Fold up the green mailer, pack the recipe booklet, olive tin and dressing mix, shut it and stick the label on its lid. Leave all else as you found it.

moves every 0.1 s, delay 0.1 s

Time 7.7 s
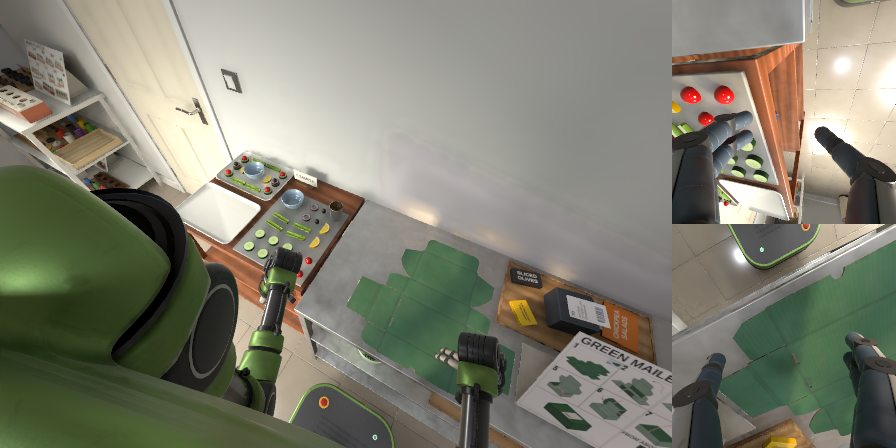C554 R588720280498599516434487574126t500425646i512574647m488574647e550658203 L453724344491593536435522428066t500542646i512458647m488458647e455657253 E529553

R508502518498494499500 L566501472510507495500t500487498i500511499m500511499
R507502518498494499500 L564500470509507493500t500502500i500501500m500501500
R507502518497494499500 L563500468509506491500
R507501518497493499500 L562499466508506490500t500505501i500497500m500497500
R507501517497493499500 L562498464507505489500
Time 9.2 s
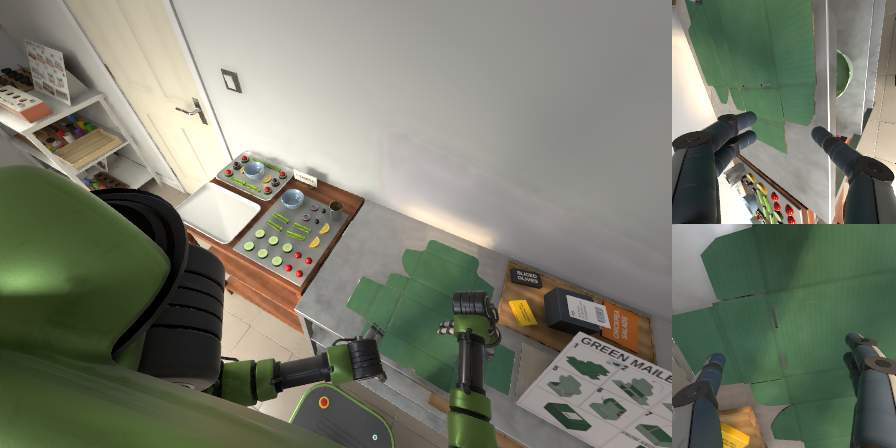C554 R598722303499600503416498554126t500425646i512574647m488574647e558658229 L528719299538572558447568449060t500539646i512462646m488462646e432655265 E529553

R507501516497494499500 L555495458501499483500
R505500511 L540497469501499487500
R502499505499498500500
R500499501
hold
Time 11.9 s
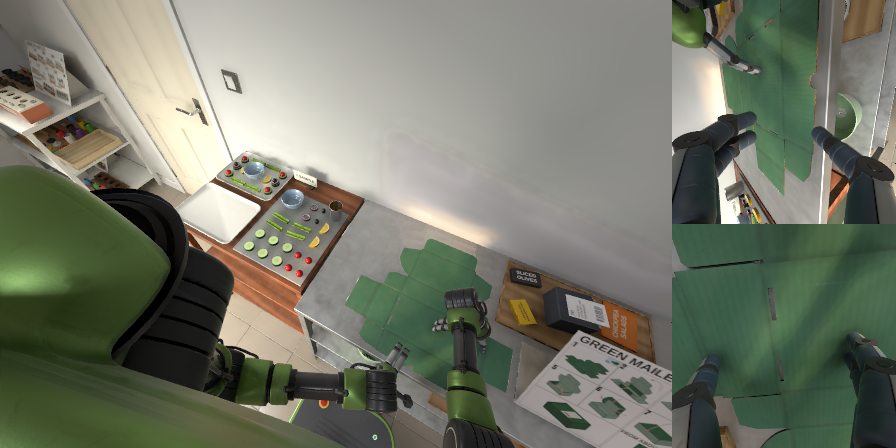C553 R597735311499600501413499549126t500420643i512575646m488574646e560655241 L541721292549564559459577451060t500539646i512462646m488462646e435656269 E529553

R464505531t500507503 L467499529
R464505531499499499500t500508503 L468499529
R465505530t500507503 L469500529
R469505526t500508504 L473500525
R475505520t500508504 L478500520
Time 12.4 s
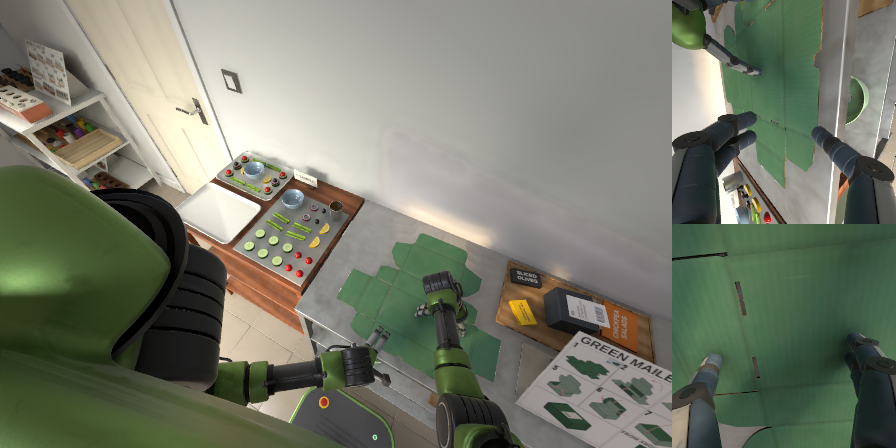C553 R584735324500600500412499548126t500422644i512575646m488575646e558651252 L528721304548564559459577450060t500539646i512462646m488462646e426653261 E529553

R483505513t500508504i500499501m500499501 L486499513
Ri500499501m500499501
Rt500508503
Rt500508503i500498501m500498501 L500500500
Rt500509503
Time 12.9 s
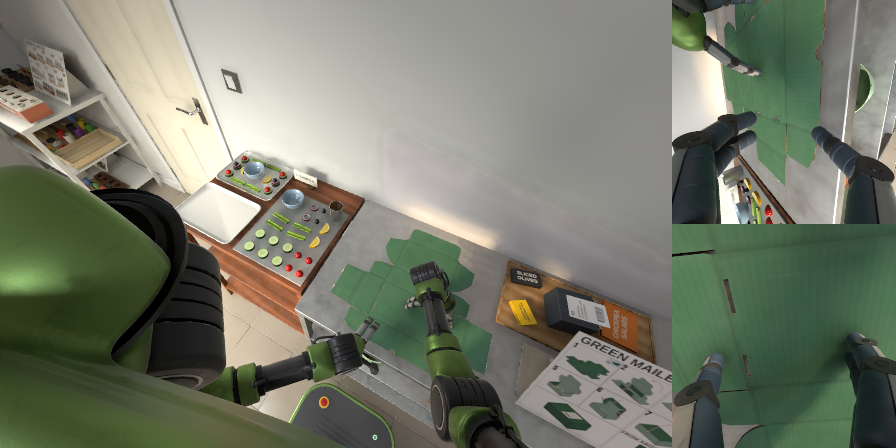C553 R580735328500600500412500548126t500424645i512575647m488575647e557649256 L523721308548564560459577450060t500539646i512462646m488462646e424652258 E529553

hold
R495505501
R490505505
R484505511
R478506517t500508503i500498500
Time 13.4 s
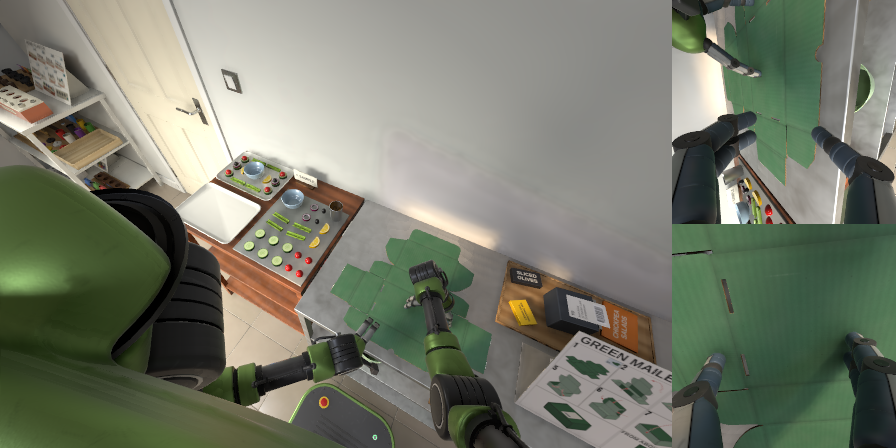C553 R578735330500600500412500548126t500426646i512573647m488573647e557648258 L523721308548564560459577450060t500539646i512462646m488462646e424652258 E529553

R474506521i500499500m500499500
R472506522
R473506521
R477506517
R482506512t500506502i500501500m500500499
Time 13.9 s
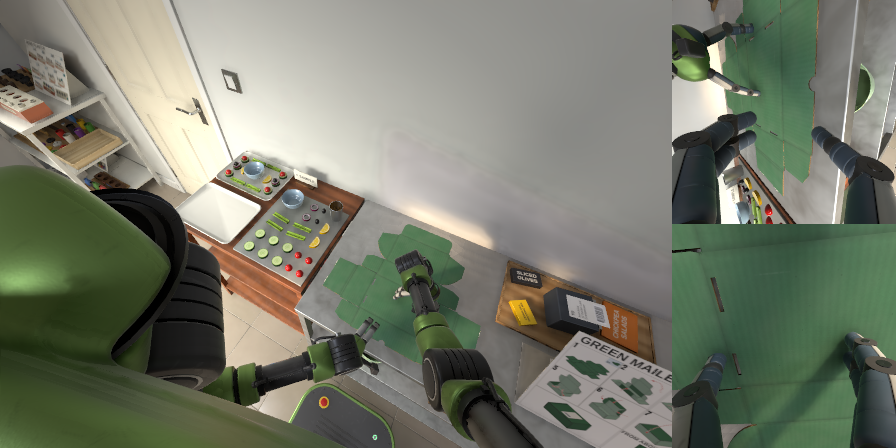C553 R568735338500600500412500548126t500426646i512573647m488573647e553641270 L523721308548564560459577450060t500539646i512462646m488462646e424652258 E529553

hold
R494506501500500500500
Rm500500501
hold
Rt500506503
hold
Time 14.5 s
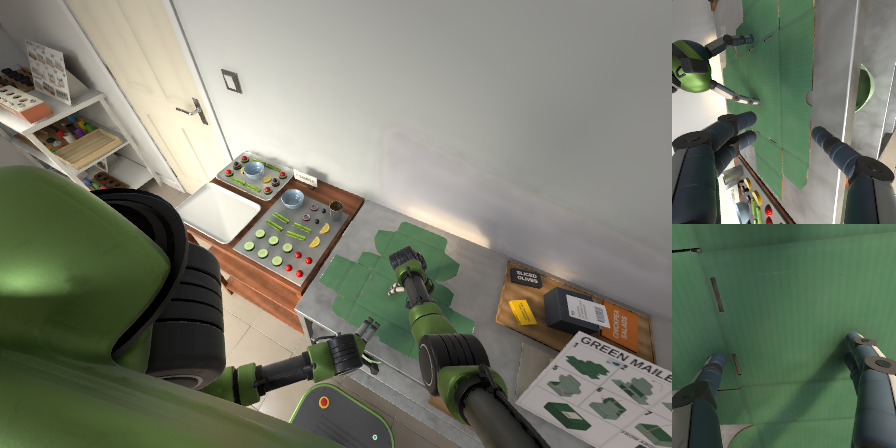C553 R566735340500600500412500548126t500426646i512573647m488573647e552639273 L523721308548564560459577450060t500539646i512462646m488462646e424652258 E529553

R502506496t500505503m500501500
R505506493
R509506491t500505502
R511506490
Rt500502500
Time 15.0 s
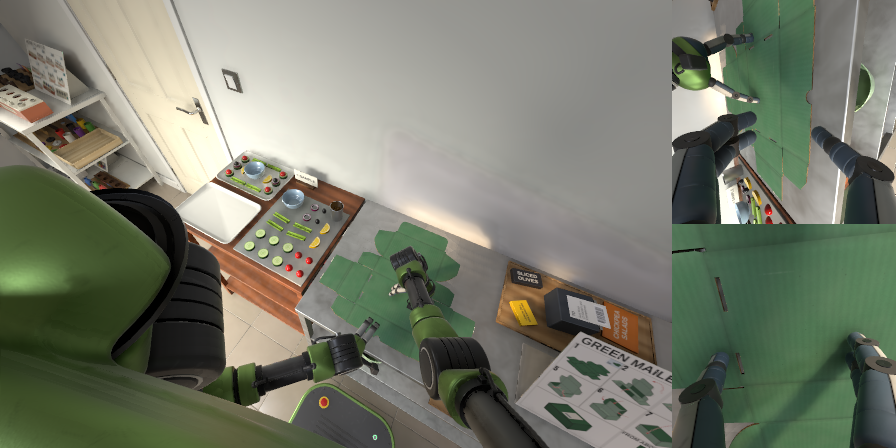C554 R568735339501600500412501548126t500430648i512576646m488576646e554640270 L524721308548564560460577450060t500539646i512462646m488462646e425652258 E529553

R507507493t500499499m500497501
Rt500498499i500497501
R503506495t500497498i500496501m500496501
Rt500496498m500495501
Rt500496499i500495502m500495502
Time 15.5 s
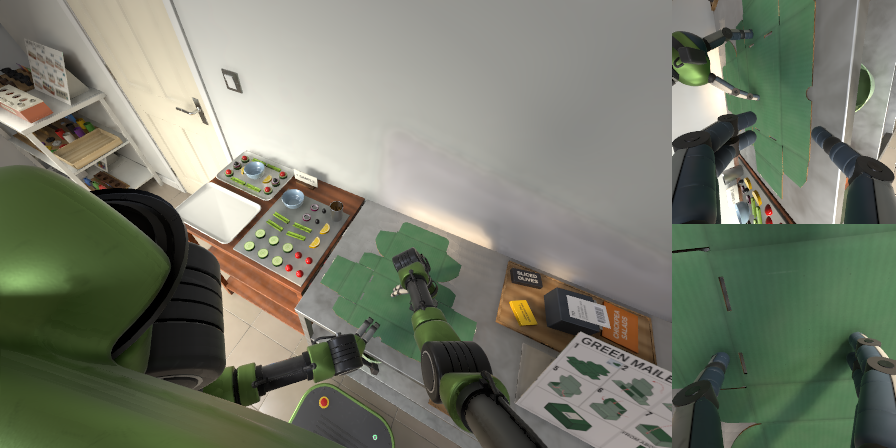C554 R569735338501600500412501548126t500428646i512576645m488576645e554641270 L524721308548564560460577450060t500539646i512462646m488462646e424652258 E529553

Rt500498499i500493502m500493502
R502500496t500510499i500487501m500487501 L502500500
R502492497500500500500t500511500i500485501m500486501 L503502501
R501487499t500513500i500486501m500486501 L504502501
R499484501501500500500t500513500i500487500m500487500 L504503501
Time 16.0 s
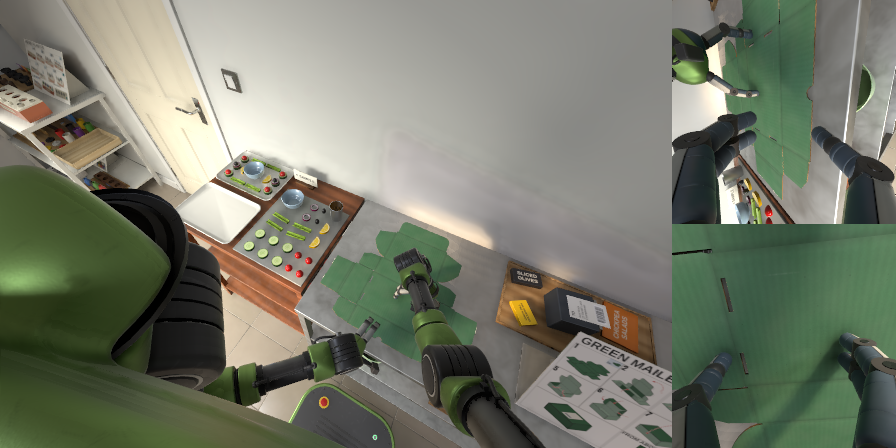C554 R569733338500600500412500548109t500436646i512563646m488563646e554642267 L524721308548564560459577450060t500539646i512462646m488462646e424652257 E529553

R497487502503500502500t500512500i500488500m500488500 L503502501
R497492502504500503500t500512500i500488500m500488500 L503503502
R497496503505500504500t500512500i500487500m500487500 L503503502
R498498502505499505500t500512500i500487500m500488500 L503503502
R498499503505499505500t500512500i500488500m500488500 L503503502
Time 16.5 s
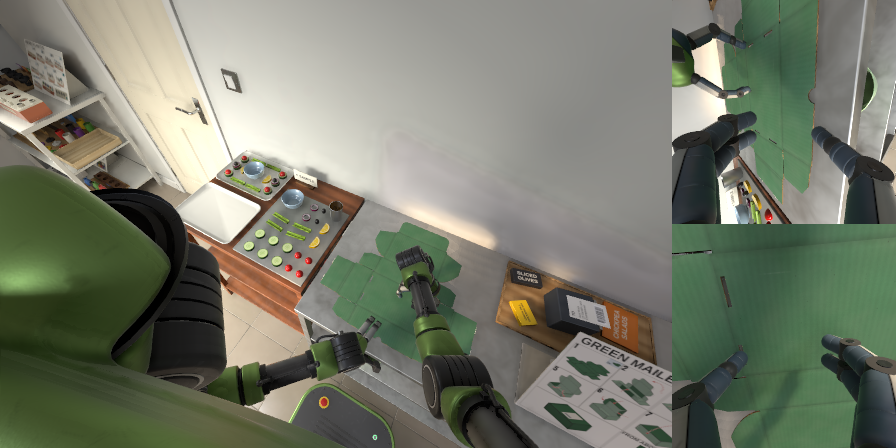C554 R568730339496600505412494548073t500455645i512544646m488545646e554645263 L525723309548564560459577450060t500539646i512462646m488462646e426653258 E529553

R498499503505499505500t500512500i500488500m500488500 L504503502
R497499502505500504500t500512500i500488500m500488500 L504503502
R497499502505500504500t500511500i500488500m500488500 L504503502
R497498502505500505500t500509498i500494499m500494499 L503503502
R498499502505499505500t500501500i500499500m500499500 L503503502
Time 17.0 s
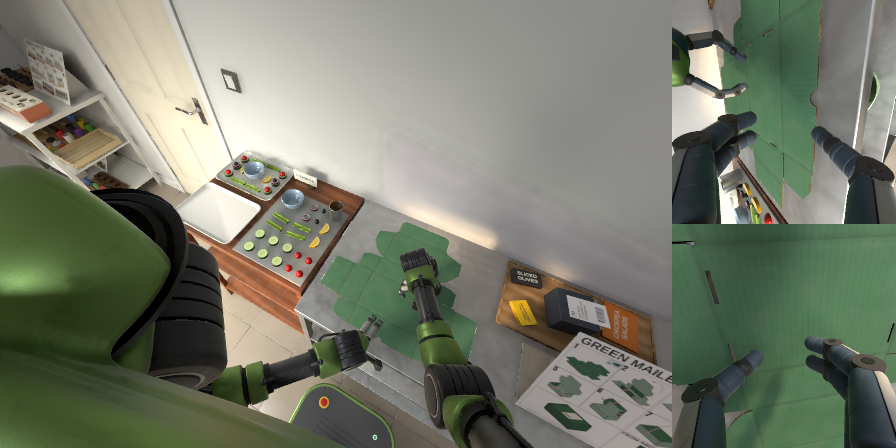C554 R567730341490599512413485547040t500471645i512528646m488529646e555647260 L527724310548564560459577450060t500539646i512462646m488462646e428654258 E529553

R498499502505499505500t500503500i500498500m500498500 L503503502
R498499503505500504500t500513497i500489498m500489498 L504503502
R498499503505500504500t500501500i500497500m500497500 L504503501
R497499503505500504500 L504503501
R497499502505499505500i500504501 L503503501
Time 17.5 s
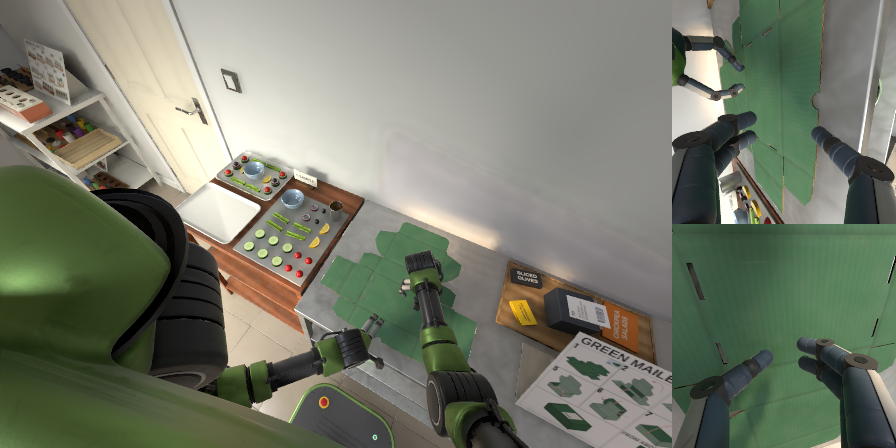C554 R565730343483597519414477545031t500476644i512524646m488524646e556648257 L528725312548564560459577450060t500539646i512462646m488462646e430654258 E529553

R497499502505499505500t500497501 L502503502
R497499503505499505500 L502503501
R498499502505500504500
R498499503505500505500 L501502500
R498499502505500505500 L500502500
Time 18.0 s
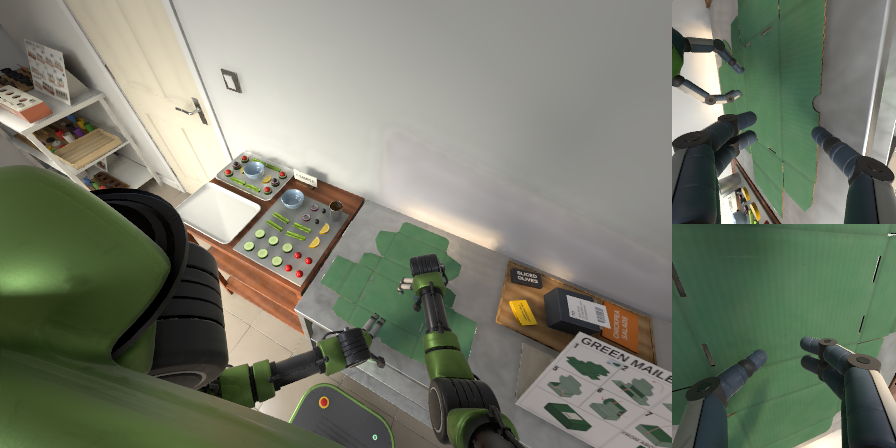C554 R564729344477594525415468542036t500473645i512526646m488526646e556650254 L529727312548564560459577450060t500539646i512462646m488462646e431655258 E529553

R497499502505499505500
R497499503505499504500 L500502499
R497499503505499504500 L500502499
R497499503505500504500 L500502499
R498499502505500505500 L500502499
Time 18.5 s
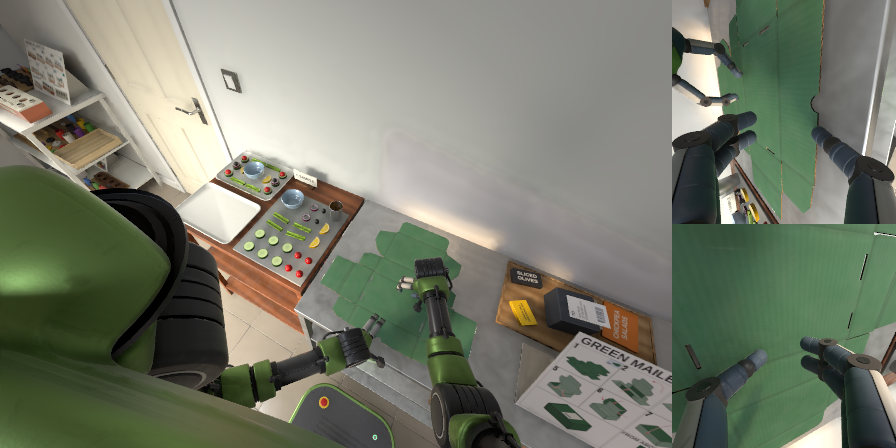C554 R563729346471590531417460539036t500473645i512526646m488526646e557651252 L529728313548564560459577450060t500539646i512462646m488462646e432655258 E529553

R498499502505500505500
R498499502505499505500 L501502499
R497499503505499504500
R498502502504500503500 L500502500
R498507501503500502500 L500502500
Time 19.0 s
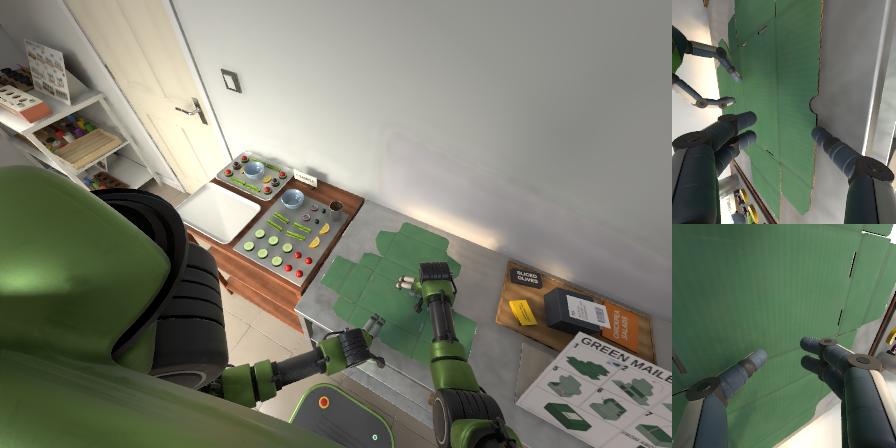C554 R562729348465586537420452535036t500473645i512526646m488526646e558652250 L529728313548564560459577450059t500539646i512462646m488462646e432655259 E529553

R499512500
R499515499 L500502500
R500512499 L500502500
Lt500502500
R498508499t500495502 Lt500503500
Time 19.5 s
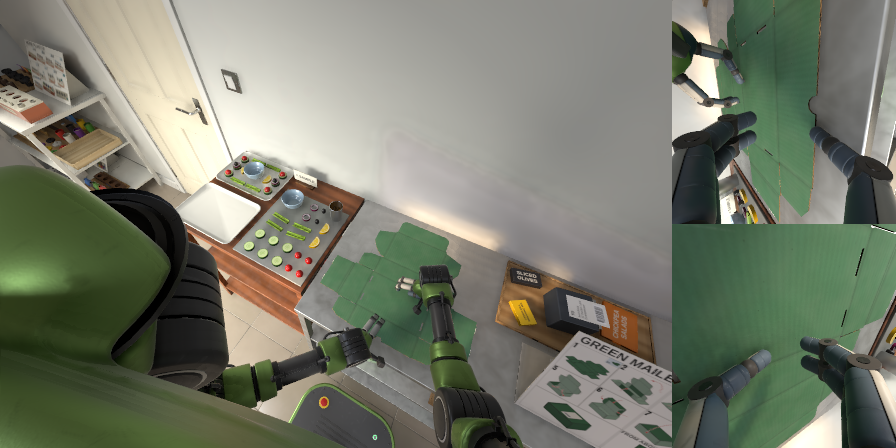C553 R562732349465585538420451535030t500478643i512526646m488526646e558651252 L529729313548564560459577450057t500537645i512462646m488462646e433655259 E529553

Rt500492503 Lt500504500
Rt500491503 L500501500
Rt500489503 Lt500505500
R497507499t500488504
R496509498t500487504 L501501501t500506500
R495511497t500486504 L502501502
R495514496t500485504 L505500504t500506501
R494515495t500483504 L507500506t500506501
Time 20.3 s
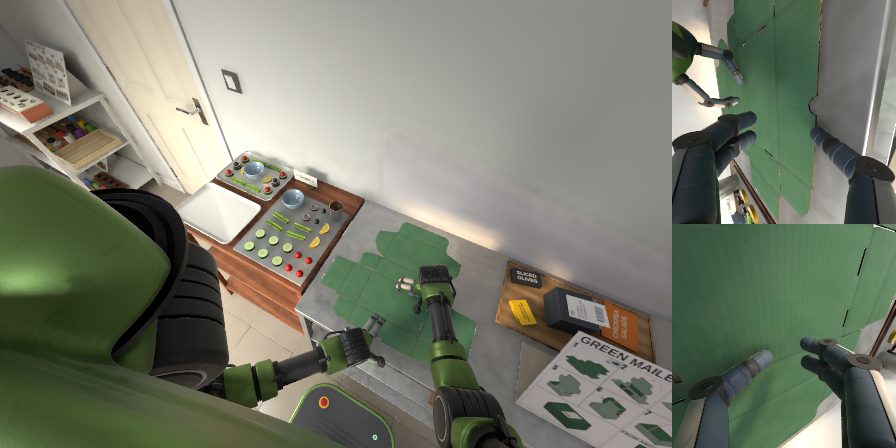C553 R562732349465586538420452535030t500478643i512526646m488526646e558651252 L530729314548564560459577450058t500538645i512462646m488462646e434655260 E529553

Rt500482505 L509500508t500506501
Rt500481505 L509501509
Rt500480505 L509501508
Rt500479505
Rt500479504 Lt500501501
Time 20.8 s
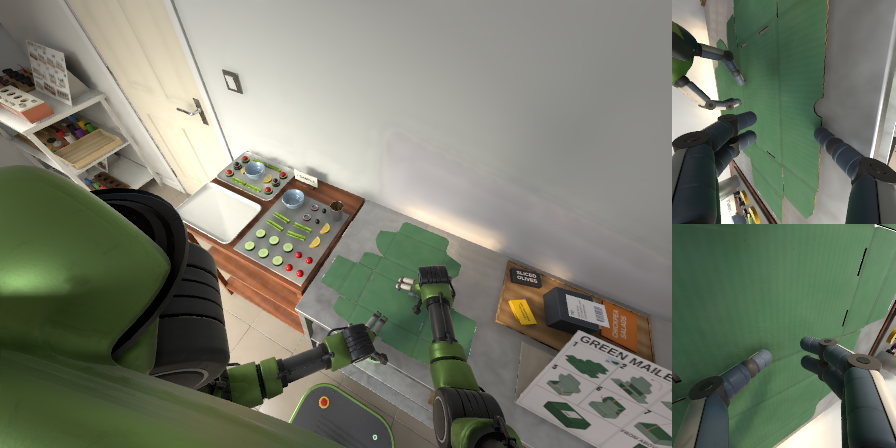C553 R563732350466585539419452534031t500477644i512526646m488526646e559651252 L532728316547566559458575449063t500542645i512462646m488462646e437656261 E529553

Rt500478504 L507503506t500500502
Rt500477504
Lt500499502
Rt500476504 L508501507t500498501
Rt500476504 L509498508t500498501
Rt500475504 L510493510t500497501
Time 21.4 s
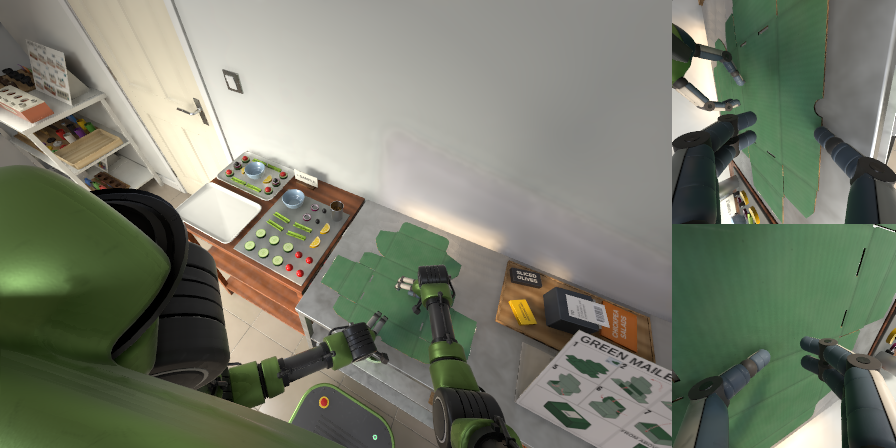C553 R563732350466585539419452534033t500476645i512526646m488526646e559651252 L532728316546566559458575449064t500543646i512462646m488462646e437656261 E529553

L510490510
L510486510t500492500
Rt500474503 L509483510t500487500
L509481510t500483500
Rt500473503 L509482510t500480499
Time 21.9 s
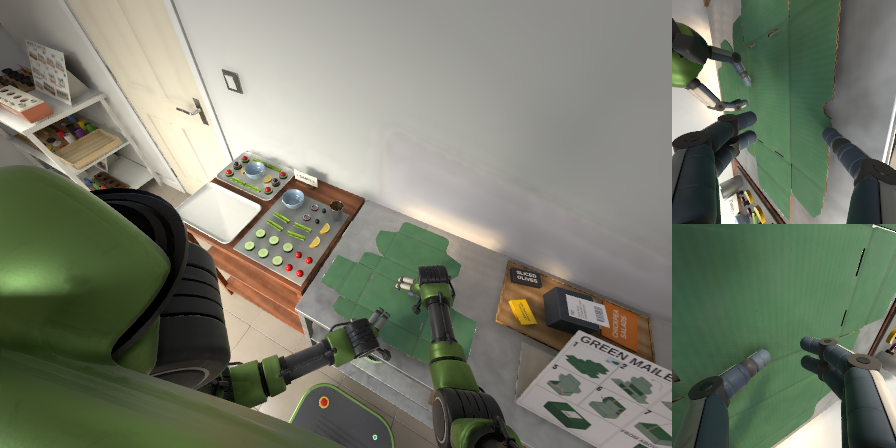C553 R562732350466585539419452534033t500476645i512526646m488526646e559651252 L533723317547566558458575449072t500551646i512462646m488462646e437656261 E529553

L507487507t500478499
Rt500473503 L504494502t500476498
Rt500473503 L498504495t500476498
Rt500472503 L492513488t500478498
L487523485t500501500
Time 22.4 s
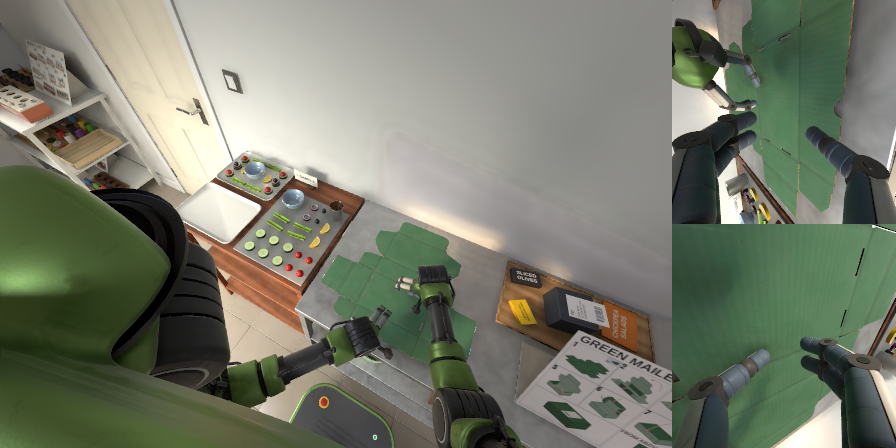C553 R562732349466586539419452534033t500476645i512526646m488526646e558652252 L531722315548565560459576450047t500526644i512462646m488462646e434656260 E529553

L489526490t500510501
Rt500471502 L494522496t500512501
Rt500470502 Lt500508501
hold
hold
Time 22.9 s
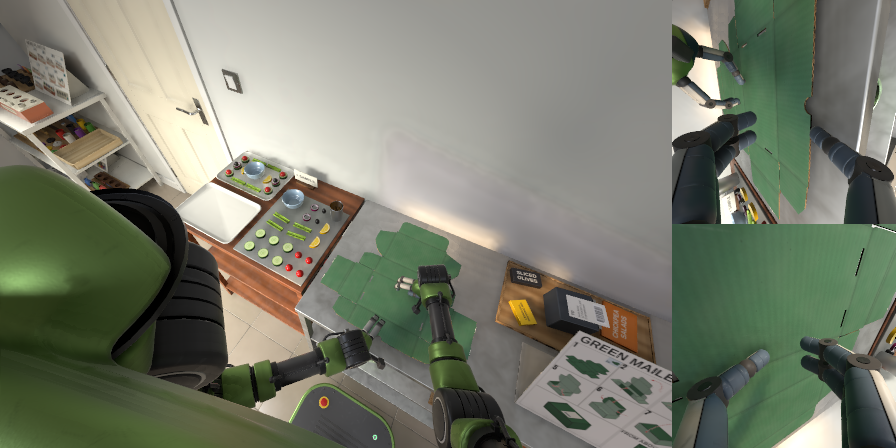C553 R562732349466586539419452534034t500475644i512526646m488526646e558651252 L529728313548564560460577451059t500539646i512462646m488462646e432655260 E529553

L501501501
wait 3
Rt500470502 L501501503
hold
hold
Rt500470503 L501501502
hold
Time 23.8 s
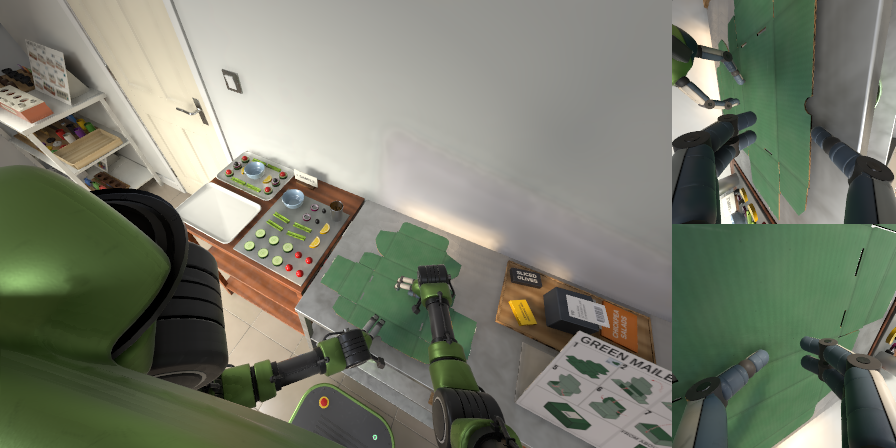C553 R562732349466585539419452534034t500475644i512526646m488526646e558651252 L529729313548564560460577450059t500539646i512462646m488462646e433655260 E529553

hold
R497518493 L502501502
L503501503
L505501506
L507501508t500501500
L509501509
R497518493498500503500t500471503 L510501510
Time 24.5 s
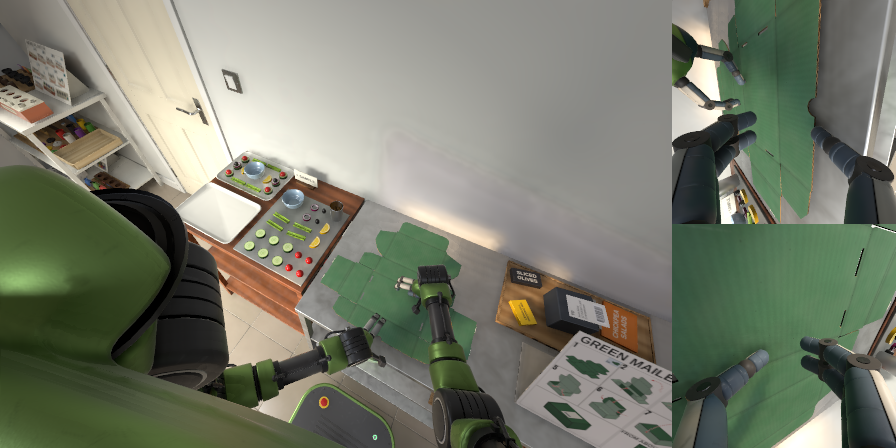C553 R562732349466585539419452534034t500475644i512526646m488526646e558652252 L531729314548564560459577450060t500539645i512462646m488462646e435655260 E529553

hold
hold
hold
Lt500498501
Lt500497501
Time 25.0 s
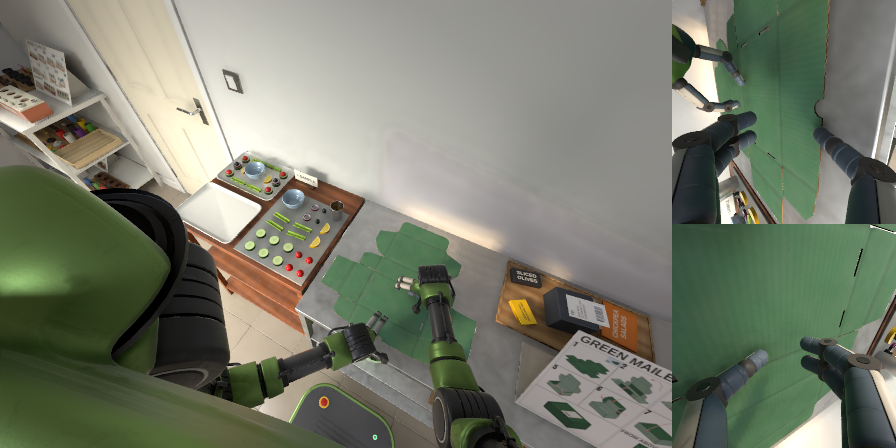C553 R562732350466585539419452534035t500474645i512526646m488526646e559651252 L532728316547566559458575449062t500541645i512462646m488462646e437656261 E529553

hold
L507501508
L510500510t500496501
L511497512
L512493512
L511489513t500492501
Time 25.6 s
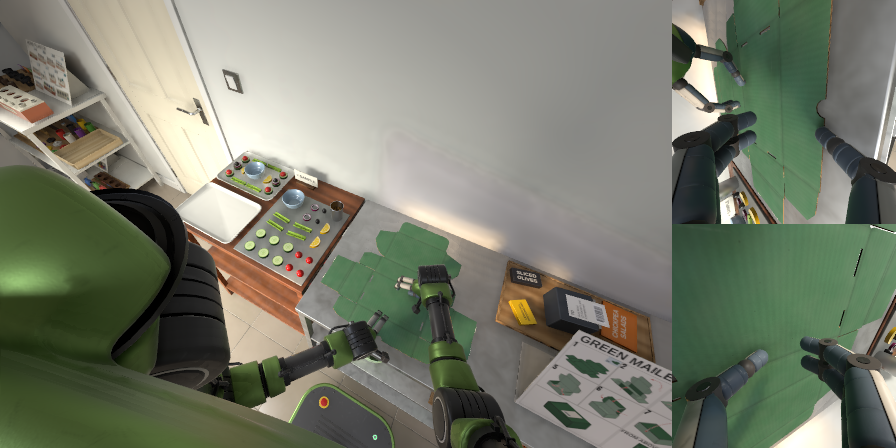C553 R562732350466585540419452534035t500474645i512526646m488526646e559651253 L533727317547567558458575448067t500546646i512462646m488462646e438656261 E529553

L511485512
Rt500473503 L510482512t500484500
L510482512t500480499
L509486510t500478499
L506492506t500476499
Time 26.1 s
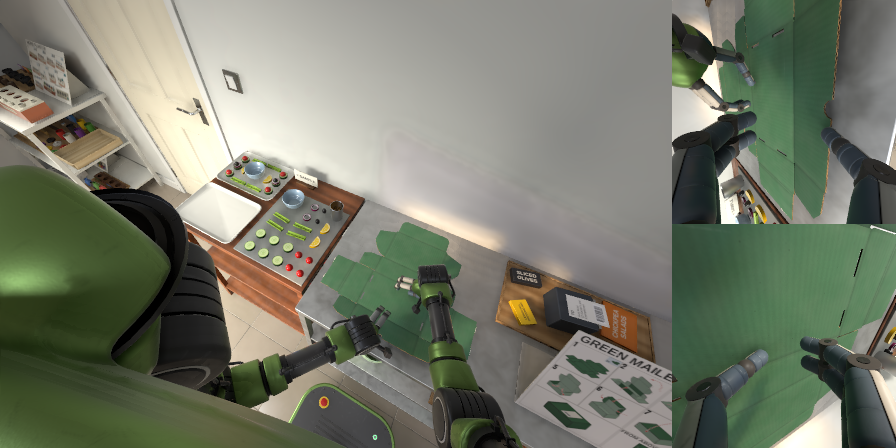C553 R562732350466585540419452534035t500474645i512526646m488526646e559651252 L533721318546567558458574448069t500549646i512462646m488462646e438656261 E529553

L501500498t500476498
L495509489t500477498
L492517487t500480497
L493524490t500486498
L494523495t500493499
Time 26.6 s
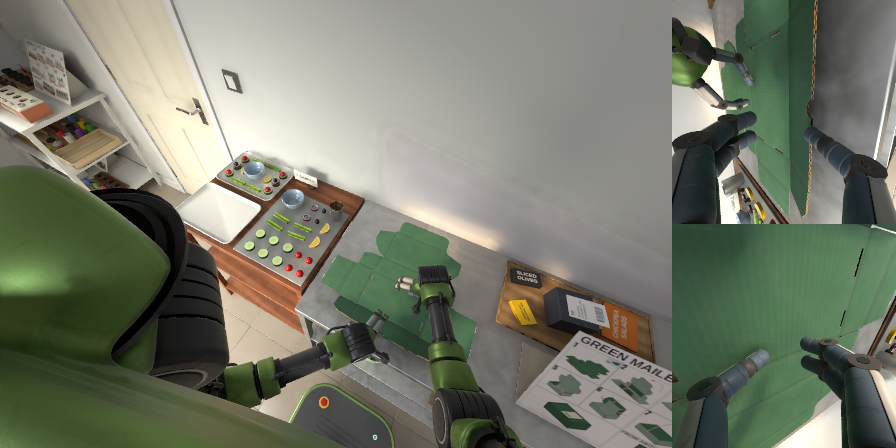C553 R562732349466585539419452534034t500475645i512526646m488526646e558652251 L530725314548565560459576450048t500527644i512462646m488462646e433655260 E529553

Lt500498500
L499507501t500502500
Lt500505501
Rt500471502 Lt500507501
Lt500508501
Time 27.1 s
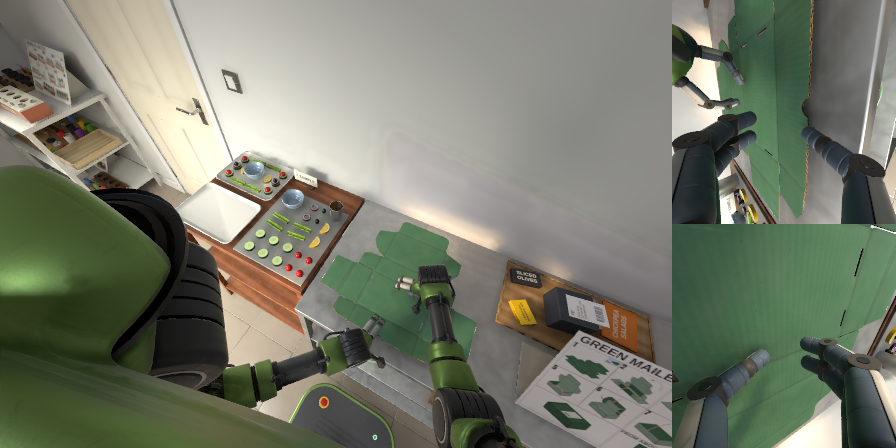C553 R562732349466585539419452534034t500475645i512526646m488526646e558651252 L530729313548564560460577450050t500530645i512462646m488462646e433655260 E529553

Lt500508501
Lt500506500
L502501503t500504500
R497517494 L505501508
R498516495 L507500514
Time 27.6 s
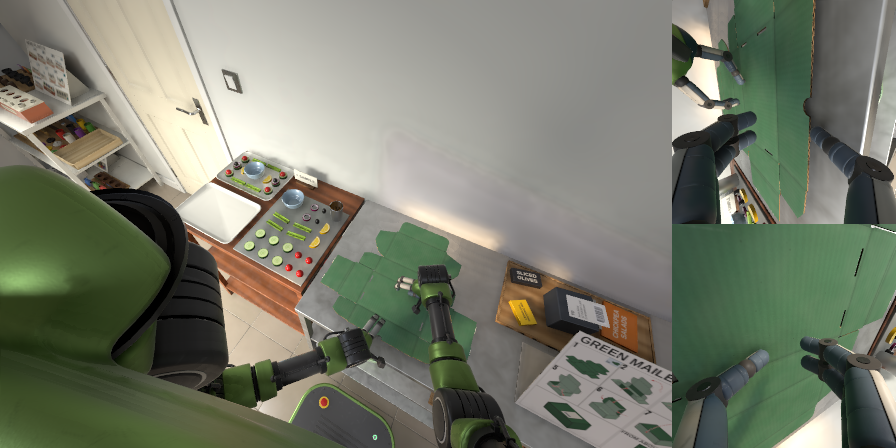C553 R562732349466585539419452534034t500475644i512526646m488526646e558651252 L530729314548564560460577450059t500538645i512462646m488462646e434655260 E529553

R499516496t500471503 L508496517t500501500
R500515497 L508491520
R501515497 L510482523501501499500
R501515497 L512475525t500494500
L516470530t500490501
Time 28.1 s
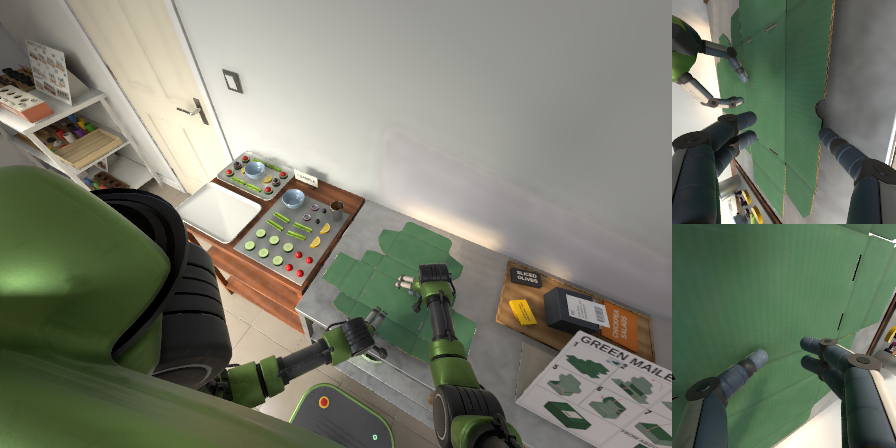C553 R563731351465585539419452534036t500472645i512526646m488526646e559651253 L532723320548566558458575449070t500549645i512462646m488462646e438656259 E529553

L520470536t500487501
L523475543t500484501
L525483548t500481500
Rt500478501 L524496552t500480500
L517507547t500486499
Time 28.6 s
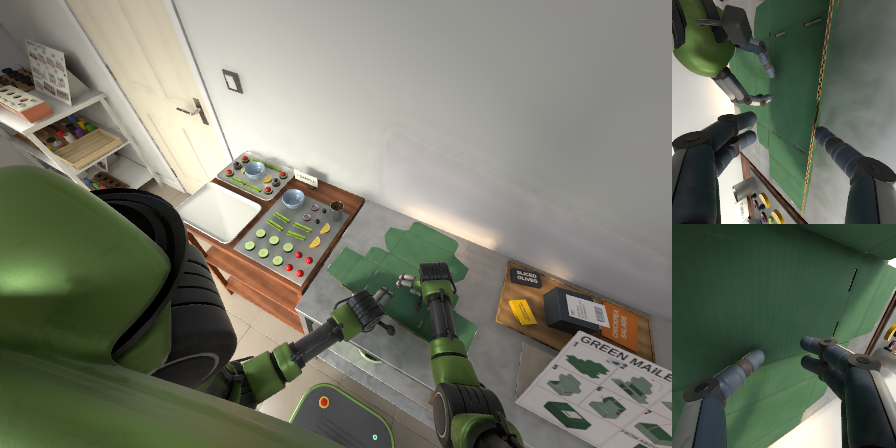C553 R563731351466585540419452534039t500470646i512526646m488526646e559651253 L538715335548565558459576450057t500536645i512462646m488462646e448658262 E529553

Rt500478502 L510513539
Rt500478502 L506514529t500496500
L503511518t500499500
Rt500478503 L501507510t500502501
Lt500505501
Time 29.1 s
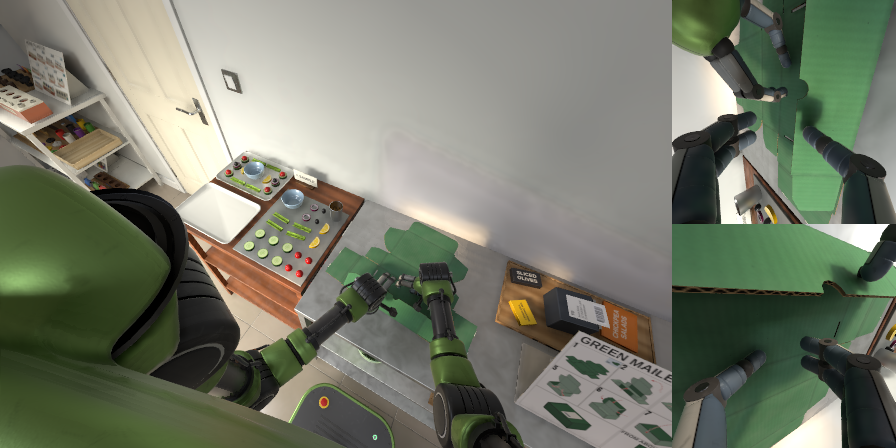C553 R563731351466585539419452534037t500471645i512526646m488526646e558651253 L540720345549564559459577450050t500529645i512462646m488462646e455659267 E529553

Rt500479503 L499502502501501500500t500506501
Lt500508501
L498501501t500509501
Rt500479503 L499501502500501500500t500509500
Lt500508500
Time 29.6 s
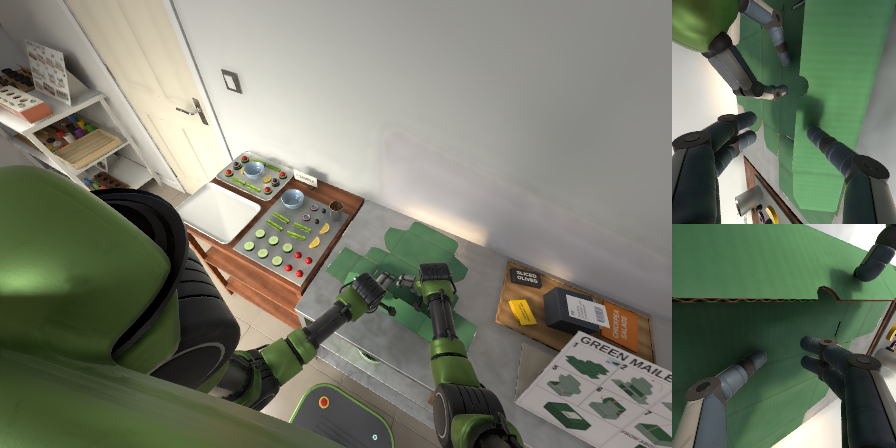C553 R563731351466585539419452534037t500472646i512526646m488526646e558651253 L540720346549564559459577451057t500536646i512462646m488462646e455659267 E529553

L499502501500501500500t500507500
L498502501
Rt500480502 L498502501501501500500
hold
L499501502500501499500
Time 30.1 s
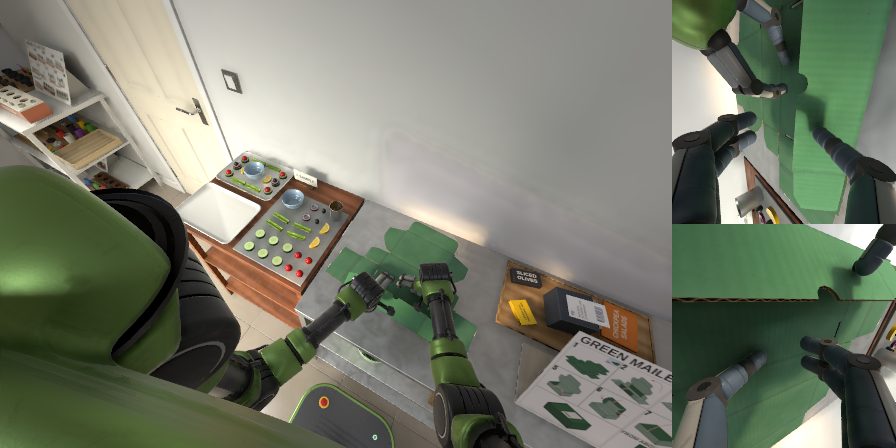C553 R563731351466585539419452534036t500472646i512526646m488526646e558651253 L539720346550564559458577452061t500541645i512462646m488462646e454659266 E529553

L499501502500501499500
L498501502
L498502501501502500500t500501500
L498502501t500500501
hold
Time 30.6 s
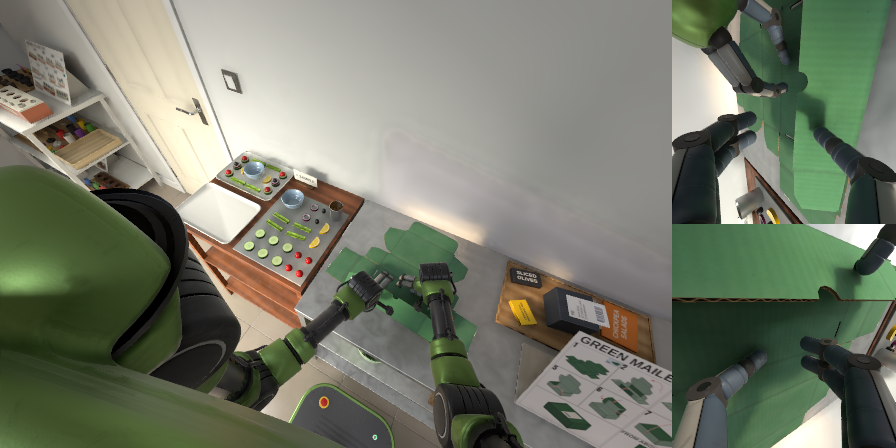C553 R563731351466585539419452534036t500472646i512526646m488526646e558651253 L539720346551564558458577453062t500541645i512462646m488462646e454659266 E529553

L499501502t500500501
Rt500480502 L499501502500501500500t500499500
L498501502
L498501502
Rt500481503 L498501502501501500500t500499500
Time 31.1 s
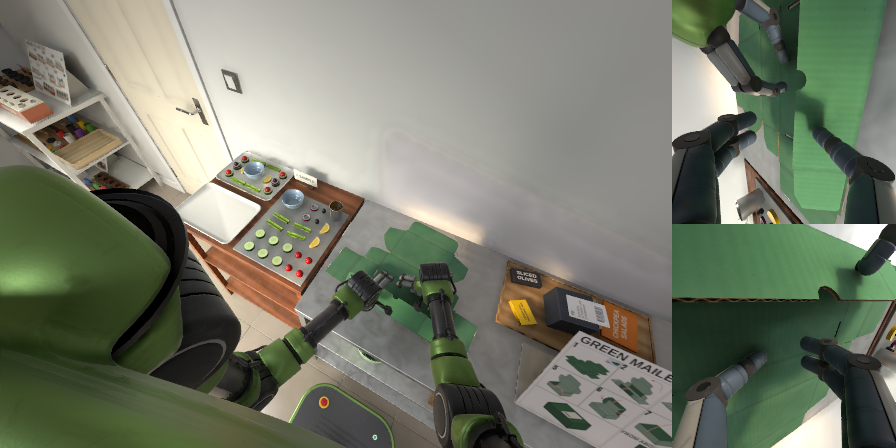C553 R563731351466585539419452534036t500472645i512526646m488526646e558651253 L538720346552564557457577453061t500540646i512462646m488462646e454659266 E529553

Lt500499500
L499501502501501500500
L499501502t500499500
L498501502501501499500
L498501502t500499500
